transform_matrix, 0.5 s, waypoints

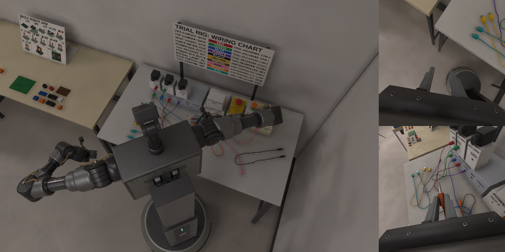R 353 -303 244, 64 41 -65, 54 -84 0, 14. L 392 342 209, 34 -16 -93, -42 -91 0, 36. Base. Camera -498 65 1874, 44 -18 -88, -39 -92 -1
right matrix: 0.547 0.537 0.642 0.353 0.345 -0.844 0.412 -0.303 0.763 -0.004 -0.646 0.244; gripper: 0.014
left matrix: 0.840 -0.423 0.339 0.392 -0.392 -0.906 -0.158 0.342 0.374 0.000 -0.928 0.209; gripper: 0.036
base: 0.000 0.000 0.000

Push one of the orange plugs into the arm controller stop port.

right matrix: 0.197 0.896 0.398 0.370 0.388 -0.444 0.808 -0.287 0.900 -0.005 -0.435 0.331; gripper: 0.000
left matrix: 0.841 -0.423 0.338 0.392 -0.392 -0.906 -0.159 0.342 0.374 0.001 -0.928 0.209
